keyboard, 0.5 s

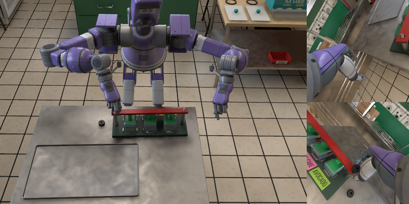R -148 1056 1033, 0 100 0, 42 0 -91, 31, tips 15 22 124, 24 68 126, 6 68 125, -10 44 55. L 326 1026 987, 22 97 -12, 47 1 88, 35, tips 15 -12 125, 15 -81 125, 6 -43 74, -10 -40 66. Base. Camera 2019, 2 70 71, 100 -3 0

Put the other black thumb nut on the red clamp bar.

R> r5 z13 thumb 0 -3 0 index -1 6 -1 middle 0 4 0 ring 0 -3 9
